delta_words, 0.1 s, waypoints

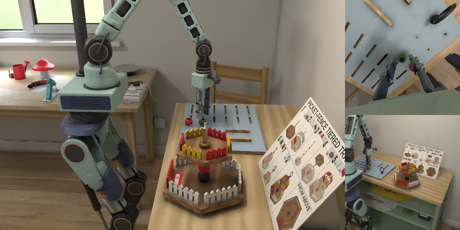R 122 621 1402, 1 100 0, -62 1 -79, 45. Base. Camera 701, -1 41 91, 100 2 0

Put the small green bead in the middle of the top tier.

R down 3 away 1 B500500500
